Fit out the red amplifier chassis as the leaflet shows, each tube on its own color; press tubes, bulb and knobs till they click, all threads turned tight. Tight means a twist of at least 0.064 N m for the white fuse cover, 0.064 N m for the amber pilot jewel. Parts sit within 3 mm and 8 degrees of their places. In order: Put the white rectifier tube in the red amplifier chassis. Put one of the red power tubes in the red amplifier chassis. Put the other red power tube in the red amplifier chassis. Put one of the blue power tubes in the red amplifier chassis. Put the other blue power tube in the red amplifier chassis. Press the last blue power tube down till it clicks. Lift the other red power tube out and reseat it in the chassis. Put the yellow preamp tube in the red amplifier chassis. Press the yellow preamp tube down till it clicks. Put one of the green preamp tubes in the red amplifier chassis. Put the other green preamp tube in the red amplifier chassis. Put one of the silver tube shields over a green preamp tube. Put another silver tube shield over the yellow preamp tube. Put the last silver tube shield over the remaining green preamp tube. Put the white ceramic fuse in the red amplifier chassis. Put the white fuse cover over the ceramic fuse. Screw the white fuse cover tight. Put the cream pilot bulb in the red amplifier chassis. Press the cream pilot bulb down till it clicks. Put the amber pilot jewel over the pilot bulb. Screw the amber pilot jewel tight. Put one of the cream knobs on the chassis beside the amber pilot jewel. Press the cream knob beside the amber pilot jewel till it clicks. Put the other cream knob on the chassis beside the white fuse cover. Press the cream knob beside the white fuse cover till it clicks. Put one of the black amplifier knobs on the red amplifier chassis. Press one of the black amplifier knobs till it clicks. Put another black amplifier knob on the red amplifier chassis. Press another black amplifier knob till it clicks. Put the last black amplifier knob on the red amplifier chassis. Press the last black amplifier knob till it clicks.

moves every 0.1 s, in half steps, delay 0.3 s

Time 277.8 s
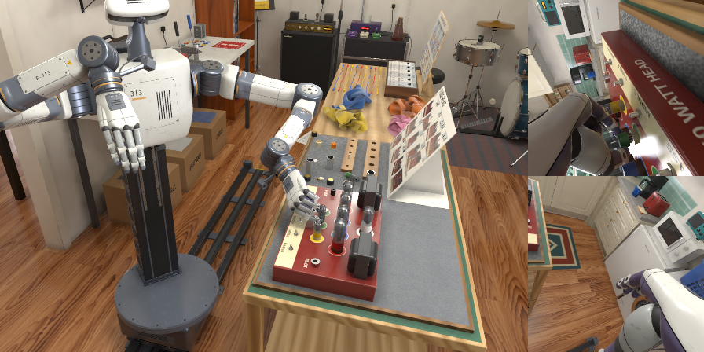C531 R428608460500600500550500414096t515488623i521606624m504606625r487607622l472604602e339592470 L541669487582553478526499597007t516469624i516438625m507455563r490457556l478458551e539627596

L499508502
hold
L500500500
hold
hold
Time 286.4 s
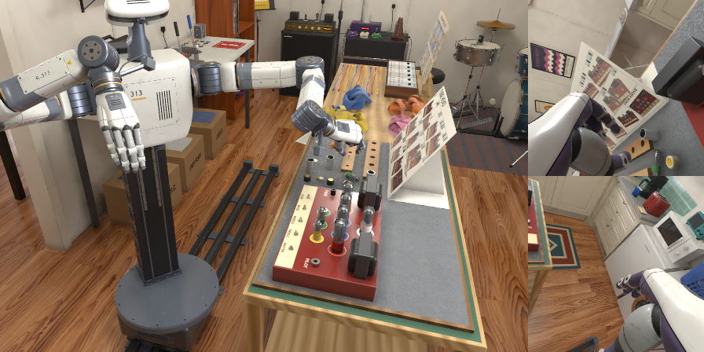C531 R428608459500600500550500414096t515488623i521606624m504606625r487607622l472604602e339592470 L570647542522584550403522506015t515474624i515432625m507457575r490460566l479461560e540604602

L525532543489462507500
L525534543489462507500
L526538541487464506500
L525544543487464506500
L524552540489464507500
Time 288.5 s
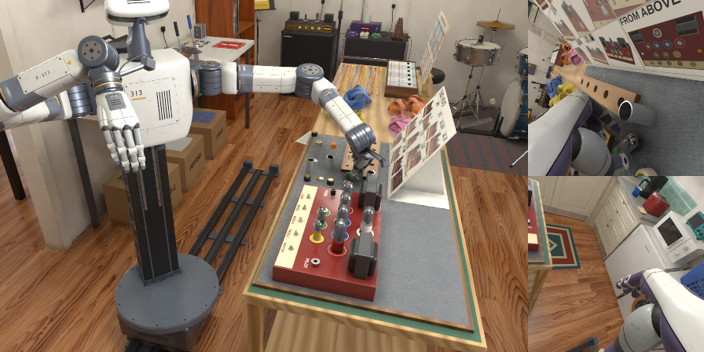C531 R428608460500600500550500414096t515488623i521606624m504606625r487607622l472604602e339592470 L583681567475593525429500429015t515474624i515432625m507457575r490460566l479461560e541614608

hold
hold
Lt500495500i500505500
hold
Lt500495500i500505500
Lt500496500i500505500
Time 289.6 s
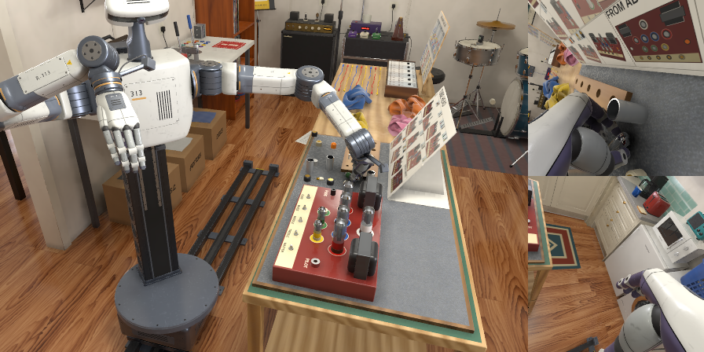C531 R428608460500600500550500414096t515488623i521606624m504606625r487607622l472604602e339592470 L583684566475593525429500430008t515471625i515437626m507457575r490460566l479461560e541615607

Lt501488497i501511497m500500497r500500497l501499498
Lm500500497l501499498
Lm500500497r500500497l500500498
Lm500500497r500500497l500500498
L498496499
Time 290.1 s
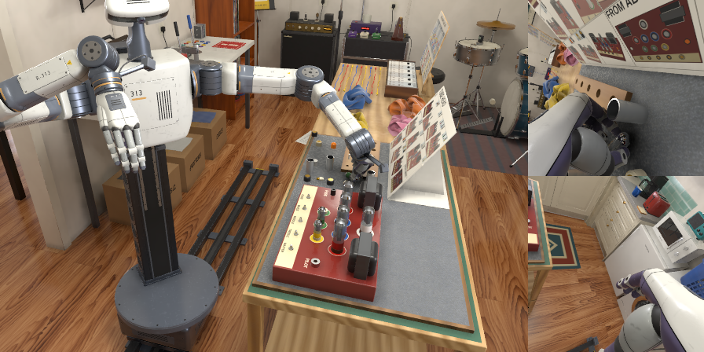C531 R428608460500600500550500414096t515488623i521606624m504606625r487607622l472604602e339592470 L583685566475593525429500430006t515469624i515439625m507456570r490460561l479460556e541615607

L497474497499502497500m500500497r500499498l500499498
L496448494493502495500
L490422486486504493500m500500497r500499498l500499498
L482408479478508490500
L475404468471512487500m500499498r499499499l500499499e496472547
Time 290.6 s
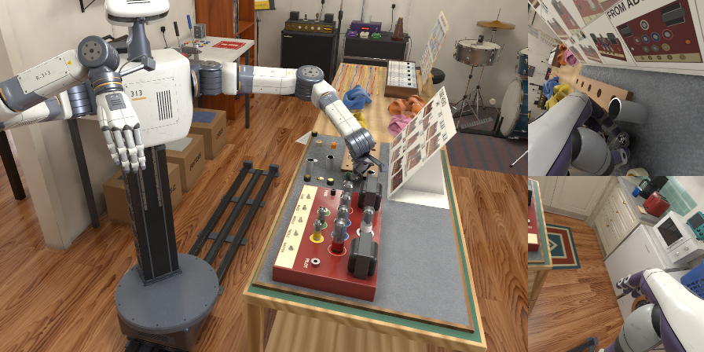C531 R428608459500600500550500414096t515488623i521606624m504606625r487607622l472604602e339592470 L583683566475593525428500430006t515469624i515439626m507456566r490460558l479460553e541615608

L472414460467512486500e493472542
L469428455467512486500
L468442453467512486500r500498499
L468450453467512486500
L469458451465512485500
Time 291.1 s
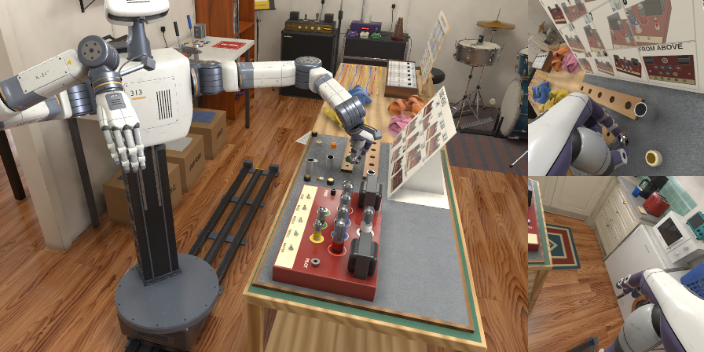C531 R428608460500600500550500414096t515488623i521606624m504606625r487607622l472604602e339592470 L579662559486599507423493436007t515469624i515439626m507455563r490458556l478458551e540608618

L466464452465512485500
L467470450467512484500
L467476450467512484500
L468482448465512485500
L468486448465512485500
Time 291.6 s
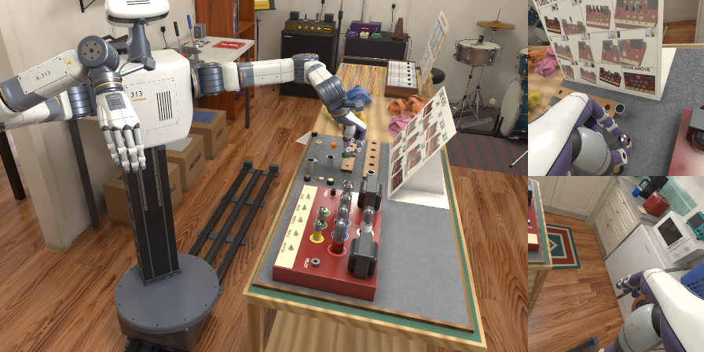C531 R428608460500600500550500414096t515488623i521606624m504606625r487607622l472604602e339592470 L571649546498598479416487448007t515469624i515439626m507455562r490457555l478458551e539607625

L467490450465512485500
L467494450467514486500
L468496448465514485500
L468500448466512483500
L467504450466512483500
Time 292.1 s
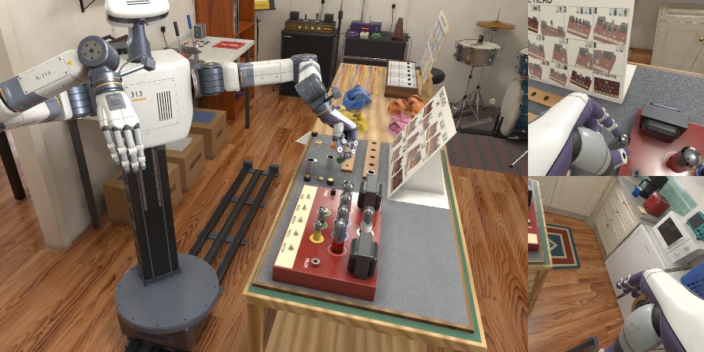C531 R428608460500600500550500414096t515488623i521606624m504606625r487607622l472604602e339592470 L563644532507587451409485461007t515469624i515438626m507455562r490457555l478458551e538608628

L469508451466512483500e501504496
L471512451465512485500
L471518451465512485500
L473524452467512486500
L474528455467512484500
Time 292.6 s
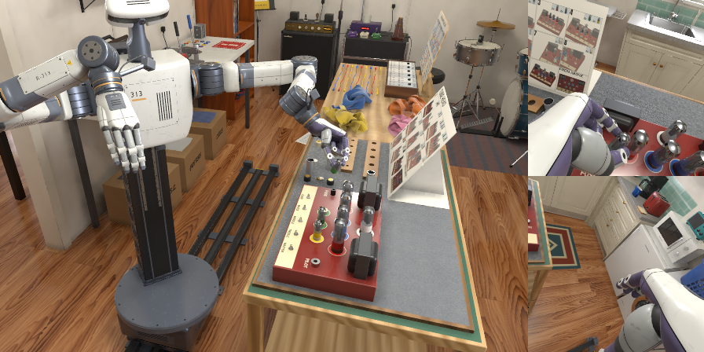C531 R428608460500600500550500414096t515488623i521606624m504606625r487607622l472604602e339592470 L555644518511567427404489476007t515469624i515438626m507455562r490457555l478458551e538611628

L478536460467512484500
L482544472474510489500e501542485
L490548486485506495500e496558499
L496550494492502497500e491568501
L500548500e490558505
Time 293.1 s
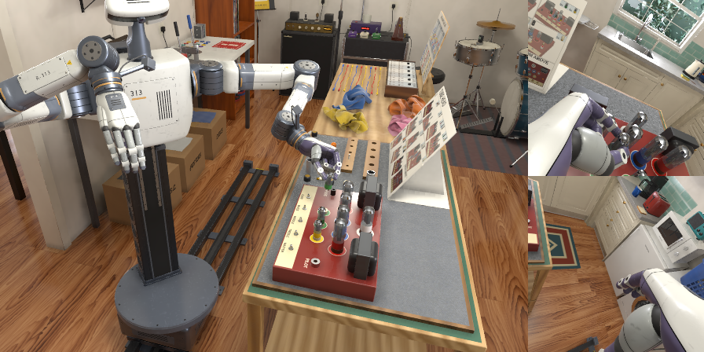C531 R428608459500600500550500414096t515488623i521606624m504606625r487607622l472604602e339592470 L548649505509542410401497488007t515469624i515438626m507455562r490457555l478458551e539615623

L499542502e492542506
L502524501
L500508500
L500500500
hold
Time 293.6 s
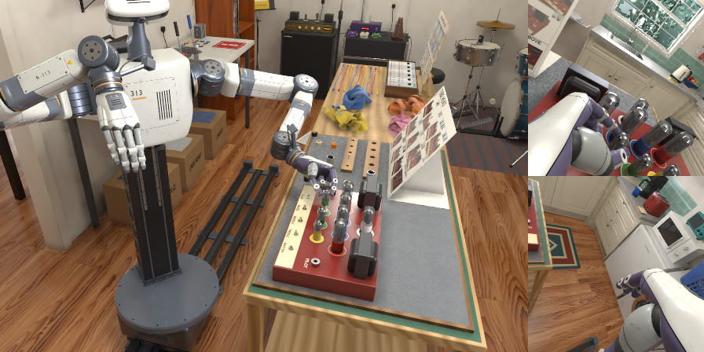C531 R428608460500600500550500414096t515488623i521606624m504606625r487607622l472604602e339592470 L547660503508535407400499491007t515469624i515438626m507455562r490457555l478458551e537629623

hold
L500500500
L498500499
L498502499502500501500e497510501
L498504499e497514503
Le497512503
L500504500
hold
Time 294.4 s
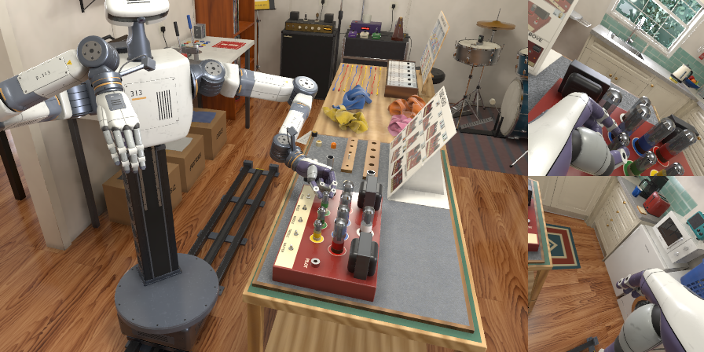C531 R428608460500600500550500414096t515488623i521606624m504606625r487607622l472604602e339592470 L547662503508535407400499491007t515469624i515438626m507455562r490457555l478458551e537630623

L500504500e497512503
L498504499e496514505
L500506500e495516502
Le497510503
L500504500
